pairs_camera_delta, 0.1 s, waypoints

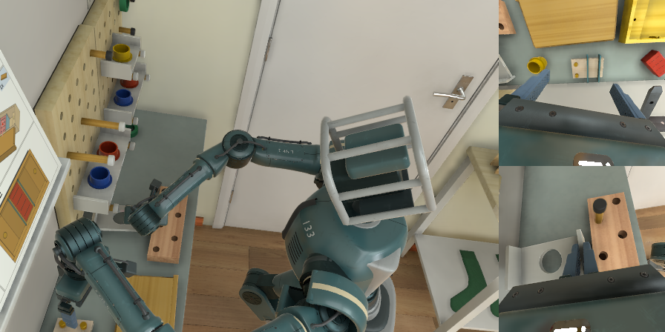R -290 131 1274, -19 1 98, 98 7 18, 8. L -329 265 910, -18 67 72, -28 66 -69, 110. Base. Camera 1133, 18 -67 -72

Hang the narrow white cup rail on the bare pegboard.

R: position x=+33 y=-21 z=-23 rotation rx=-0.6 ry=+0.2 rz=+0.8 grip=-7 | L: position x=+0 y=-1 z=+0 | base forward=+0 left=+0 turn_left=+0.0
